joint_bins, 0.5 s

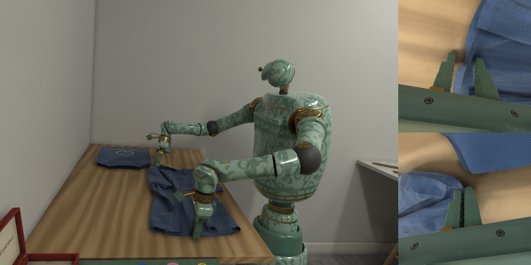R joints 56 39 -47 78 95 -85 -128, 601 -243 824, 24 37 -90, -2 -92 -39, 3. L joints 78 62 -85 81 110 -81 41, 525 412 816, 7 -11 -99, -2 -99 11, 28. Torso joints 287. Base. Camera 750 1290 1319, -22 -96 -19, -97 20 11

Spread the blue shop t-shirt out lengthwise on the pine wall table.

128 128 128 128 128 128 128 5 132 133 132 124 138 120 121 97 128 128 128 128
